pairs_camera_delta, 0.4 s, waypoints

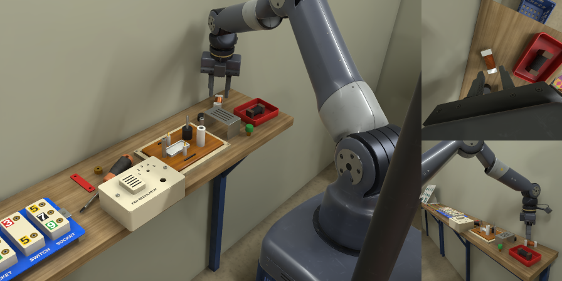R 24 -143 1365, -5 79 61, 99 10 -5, 35. Base. Camera 720, 4 -82 -57

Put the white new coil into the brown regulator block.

position x=-2 y=+30 z=+16 | base forward=+0 left=+0 turn_left=+0.0
